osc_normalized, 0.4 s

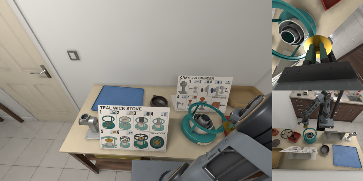R 317 -333 236, 8 -8 -99, -65 -76 0, 15. Base. Head 2 43. Camera 22 170 751, 73 3 -68, 4 -100 0

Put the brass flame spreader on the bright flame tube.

[0.431, 0.318, -0.083, 0.000, 0.001, 0.081, 1.00, 0.000, 0.000, 0.000, 0.000, 0.000]
